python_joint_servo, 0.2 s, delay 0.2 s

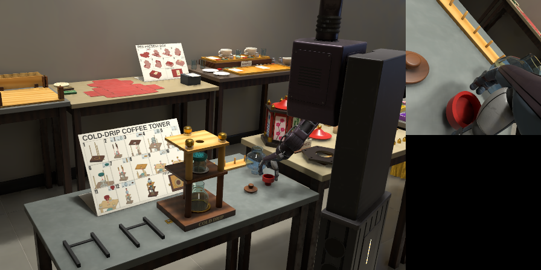R joints 37 60 -102 95 -16 -40 113, 360 -289 45, 0 0 -100, 100 -8 0, 65, tips 13 1 105, 20 77 105, 6 79 106, -8 33 56, -18 33 50. Torso joints 793. Base. Camera -463 1128 777, 61 -72 -33, -76 -65 3
arm.servo_j([0.641, 1.046, -1.783, 1.656, -0.281, -0.692, 1.967])
arm.gripper.move(0.065)
arm.move_thumb(0.013, 0.001, 0.105)
arm.move_index(0.020, 0.077, 0.105)
arm.move_middle(0.006, 0.079, 0.106)
arm.move_ring(-0.008, 0.033, 0.056)
arm.move_little(-0.018, 0.033, 0.050)
torso.move(0.793)
base.move(0.000, 0.000, 0.000)

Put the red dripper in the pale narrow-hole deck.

arm.servo_j([0.648, 1.020, -1.812, 1.617, -0.308, -0.685, 2.011])
arm.gripper.move(0.051)
arm.move_thumb(0.013, 0.007, 0.105)
arm.move_index(0.020, 0.069, 0.105)
arm.move_middle(0.006, 0.071, 0.106)
base.move(0.000, 0.000, 0.001)
